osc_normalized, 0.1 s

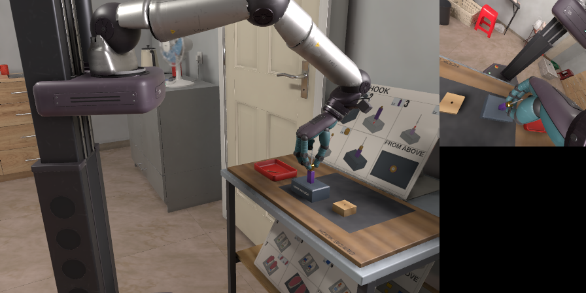R 546 -1 102, 0 0 -100, -99 -13 0, 8, tips 14 36 124, 24 59 126, 7 58 125, -10 40 64, -21 40 58. Base. Camera 274 -898 461, 3 95 -32, 100 -4 -3

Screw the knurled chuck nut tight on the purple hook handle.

[0.004, -0.001, -0.002, 0.000, -0.002, -0.336, 1.00, 0.000, 0.000, 0.000, 0.000, 0.000, 0.000, 0.000, 0.000, 0.000, 0.000, 0.000, -0.007, 0.000, 0.000, 0.000, 0.000, 0.000, 0.000]
